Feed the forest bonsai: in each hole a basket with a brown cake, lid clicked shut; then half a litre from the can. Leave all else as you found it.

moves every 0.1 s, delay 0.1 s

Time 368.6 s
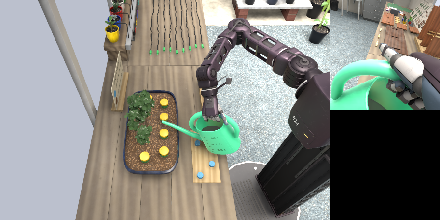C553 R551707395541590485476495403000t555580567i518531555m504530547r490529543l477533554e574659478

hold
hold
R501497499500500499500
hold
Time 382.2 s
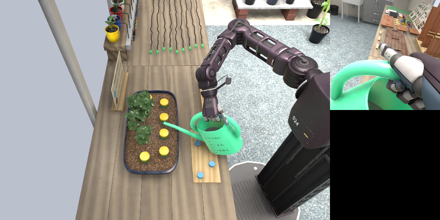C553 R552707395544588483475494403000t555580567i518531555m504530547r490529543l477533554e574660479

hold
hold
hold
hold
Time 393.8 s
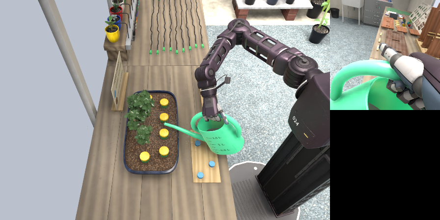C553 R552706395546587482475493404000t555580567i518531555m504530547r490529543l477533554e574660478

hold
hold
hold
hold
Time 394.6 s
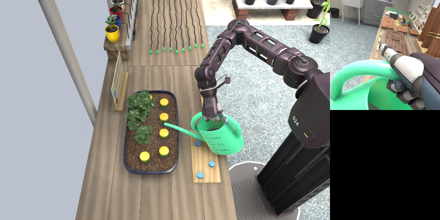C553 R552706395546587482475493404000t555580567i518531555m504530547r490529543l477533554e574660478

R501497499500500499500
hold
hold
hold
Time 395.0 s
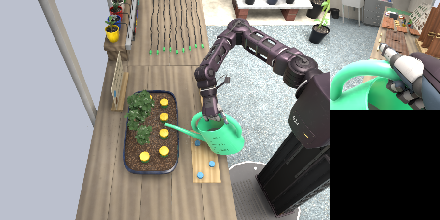C553 R552706395547586482475493404000t555580567i518531555m504530547r490529543l477533554e574660478

hold
hold
hold
hold
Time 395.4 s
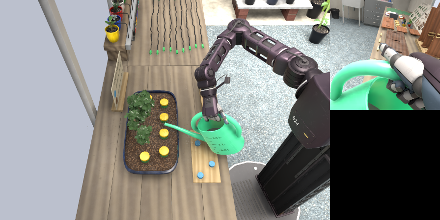C553 R552706395547586482475493404000t555580567i518531555m504530547r490529543l477533554e574660478

R500497499
hold
hold
hold
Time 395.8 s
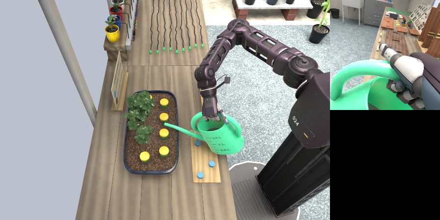C553 R552706395547586482475493404000t555580567i518531555m504530547r490529543l477533554e574660478

hold
hold
hold
hold
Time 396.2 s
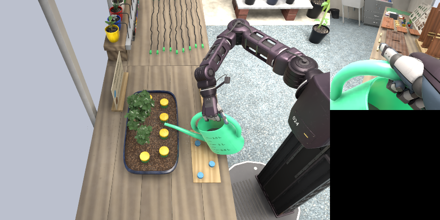C553 R552706395547586482475493404000t555580567i518531555m504530547r490529543l477533554e574660478

hold
hold
hold
hold
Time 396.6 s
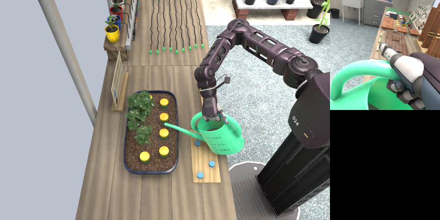C553 R552706395547586482475493404000t555580567i518531555m504530547r490529543l477533554e574660478

hold
hold
hold
hold
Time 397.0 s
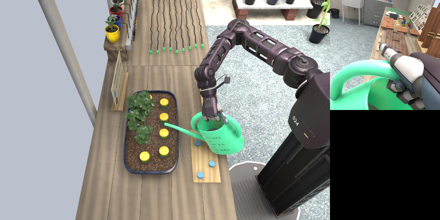C553 R552706395547586482475493404000t555580567i518531555m504530547r490529543l477533554e574660478

hold
hold
hold
R501497499500500499500
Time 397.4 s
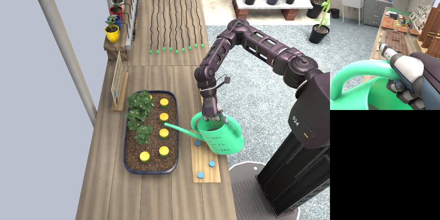C553 R552705395547586482475493404000t555580567i518531555m504530547r490529543l477533554e574660478

hold
hold
R500498500
hold
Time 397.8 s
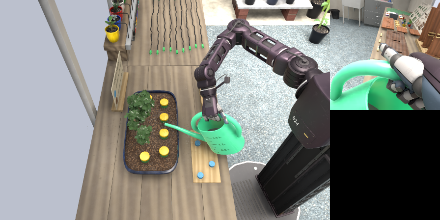C553 R552705395547586482475494404000t555580567i518531555m504530547r490529543l477533554e573660478

hold
hold
hold
hold
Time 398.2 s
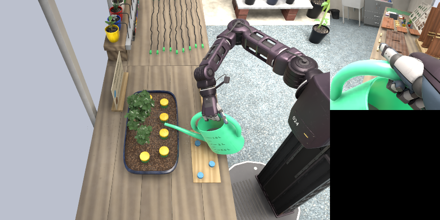C553 R551705395547586482475494404000t555580567i518531555m504530547r490529543l477533554e573660478

hold
hold
hold
hold
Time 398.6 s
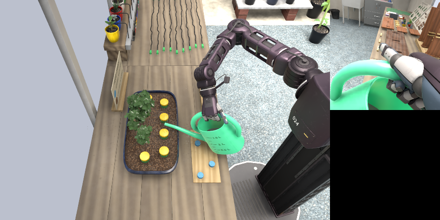C553 R551705395547586482475494404000t555580567i518531555m504530547r490529543l477533554e573660478

hold
hold
hold
hold
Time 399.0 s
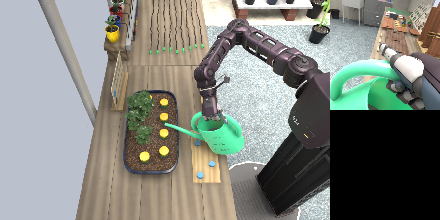C553 R551705395547586482475494404000t555580567i518531555m504530547r490529543l477533554e573660478

hold
hold
R500497499
hold
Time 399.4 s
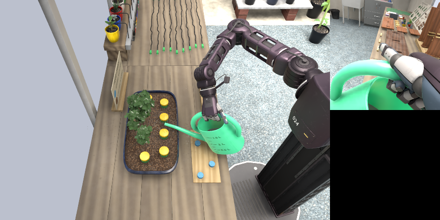C553 R551705395547586482475494404000t555580567i518531555m504530547r490529543l477533554e573660478

hold
hold
hold
hold
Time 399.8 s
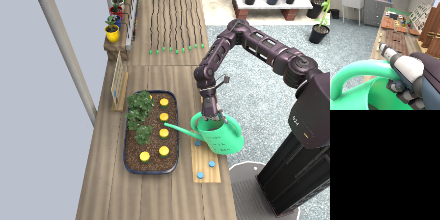C553 R551705395547586482475494404000t555580567i518531555m504530547r490529542l477533554e573660478

hold
hold
R501497499499501499500
hold
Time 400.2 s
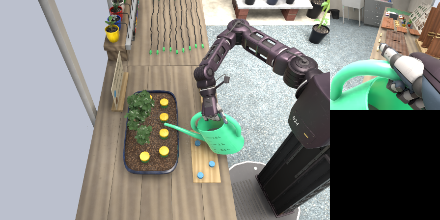C553 R551705395548586482474493404000t555580567i518531555m504530547r490529542l477533554e573660478

hold
hold
hold
hold
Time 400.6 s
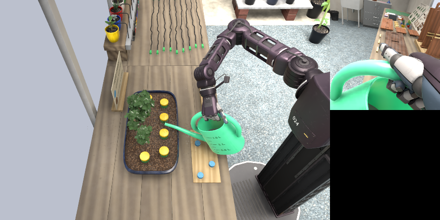C553 R551705395548586480474493404000t555580567i518531555m504530547r490529542l477533554e574660478

hold
hold
hold
hold
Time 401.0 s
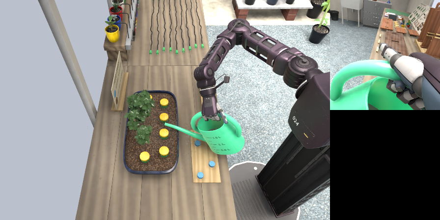C553 R551705395548586480474493404000t555580567i518531555m504530547r490529542l477533554e574660478

hold
hold
hold
hold
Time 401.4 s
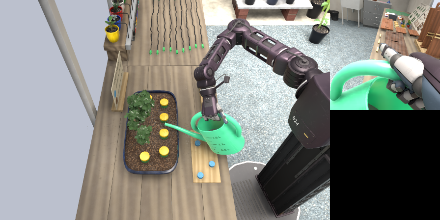C553 R551705395548586480474493404000t555580567i518531555m504530547r490529542l477533554e574660478

hold
hold
hold
hold
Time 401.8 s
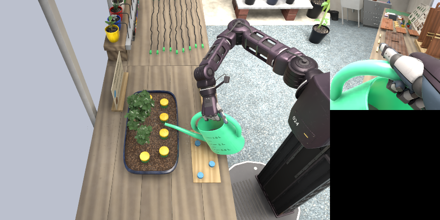C553 R551705395548586480474493404000t555580567i518531555m504530547r490529542l477533554e574660478

R500497499
hold
hold
hold
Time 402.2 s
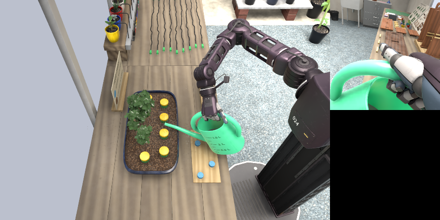C553 R551705395548586480474493404000t555580567i518531555m504530547r490529542l477533554e574660478

hold
hold
hold
R502498499501500501500
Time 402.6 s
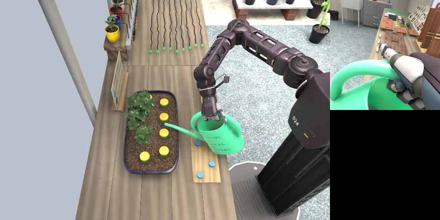C553 R551705395548586480474493404000t555580567i518531555m504530547r490529542l477533554e574660478

R503498499501499502500
R502499499501499503500
R501500500502500504500
R500500500502500506500
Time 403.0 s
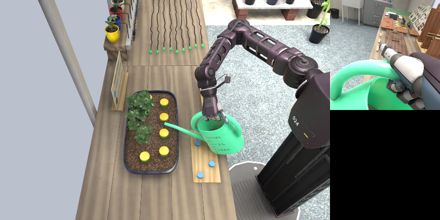C553 R552705395545587482475493403000t555580567i518531555m504530547r490529542l477533554e574660479

R501499499502500506500
R502498499502500505500
R504498498502500504500
R504498498501500504500
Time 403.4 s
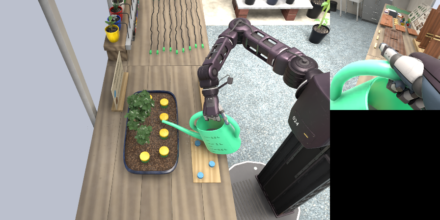C553 R552706395538591484475494403000t555580567i518531555m504530547r490529542l477533554e575659479

R504498499501500503500
R503499499
hold
R501499499
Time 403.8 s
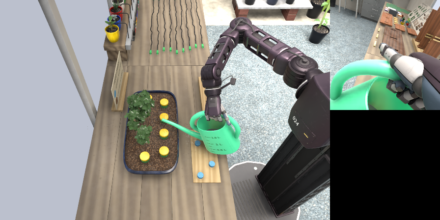C553 R553706395535592485475494403000t555580567i518531555m504530547r490529542l477533554e576659480

hold
hold
hold
hold
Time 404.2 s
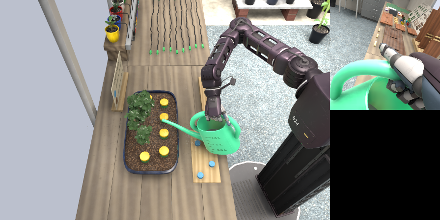C553 R553707395535592485475494403000t555580567i518531554m504530547r490529542l477533554e576659480

hold
hold
hold
hold
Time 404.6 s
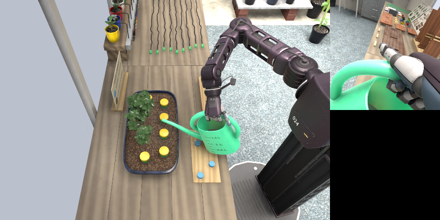C553 R553707395535592485475494403000t555580567i518531554m504530547r490529542l477533554e576659480

hold
hold
hold
hold
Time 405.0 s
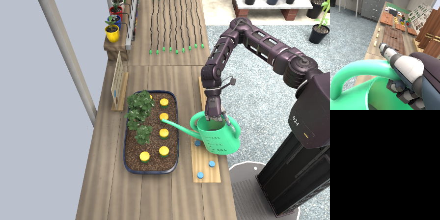C553 R553707395535592485475494403000t555580567i518531554m504530547r490529542l477533554e576659480

hold
hold
hold
hold
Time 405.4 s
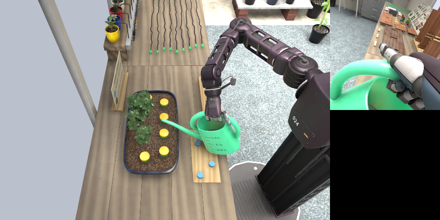C553 R553707395535592485475494403000t555580567i518531554m504530547r490529542l477533554e576659480

hold
hold
hold
hold
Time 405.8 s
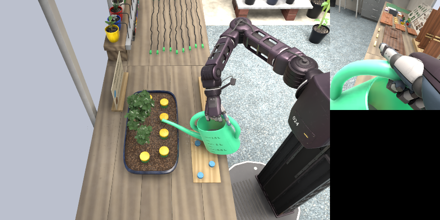C553 R553707395535592485475494403000t555580567i518531554m504530547r490529542l477533554e576659480

hold
hold
hold
hold
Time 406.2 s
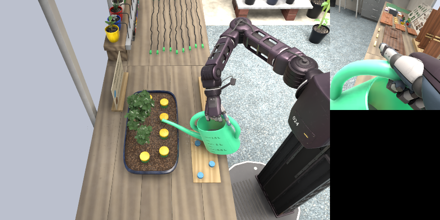C553 R553707395535592485475494403000t555580567i518531554m504530547r490529542l477533554e576659480

hold
hold
hold
hold
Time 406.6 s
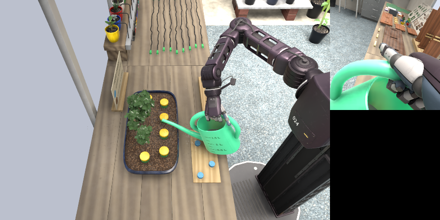C553 R553707395535592485475494403000t555580567i518531554m504530547r490529542l477533554e576659480

hold
hold
hold
hold
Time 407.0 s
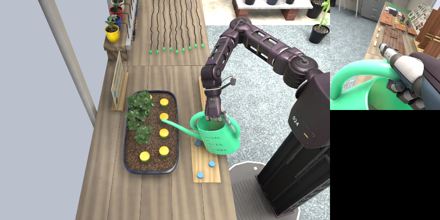C553 R553707395535592485475494403000t555580567i518531554m504530547r490529542l477533554e576659480

hold
hold
hold
hold
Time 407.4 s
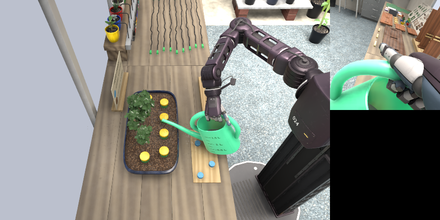C553 R553707395535592485475494403000t555580567i518531554m504530547r490529542l477533554e576659480

hold
hold
hold
hold
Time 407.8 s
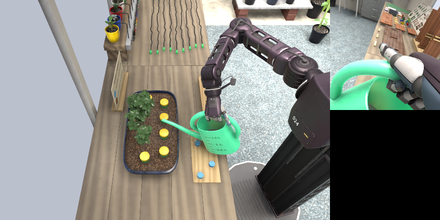C553 R553707395535592485475494403000t555580567i518531554m504530547r490529542l477533554e576659480

hold
hold
hold
hold
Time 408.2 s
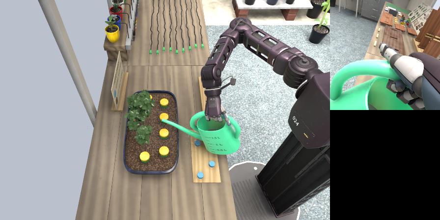C553 R553707395535592485475494403000t555580567i518531554m504530547r490529542l477533554e576659480

hold
hold
hold
hold
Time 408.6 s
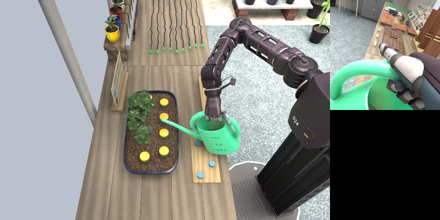C553 R553707395535592485475494403000t555580567i518531554m504530547r490529542l477533554e576659480

hold
hold
hold
hold
